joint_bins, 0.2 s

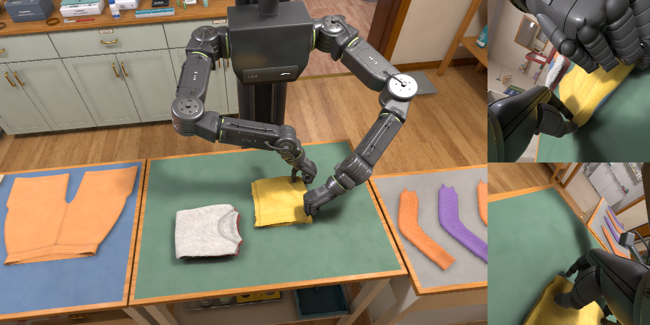R joints 82 18 -101 98 75 -51 -6, 455 62 824, 13 -19 -97, 5 98 -18, 20, tips 13 16 105, 13 62 106, 5 36 62, -8 34 55, -18 33 50. L joints 74 36 -94 81 114 -34 -68, 581 64 820, 28 -15 -95, -3 99 -16, 0, tips 11 -31 105, 14 -44 106, 5 -38 53, -9 -36 47, -18 -35 43. Torso joints 671. Base. Camera 1081 -155 1695, -64 3 -77, 9 100 -4

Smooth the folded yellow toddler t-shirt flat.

133 121 130 124 135 118 129 62 127 128 127 128 128 128 128 128 128 128 128 128 128 128 128 132 129 128 131 127 126 133 0 128 128 128 128 128 128 128 128 128 128 128 128 128 128 128 128 128 128 128
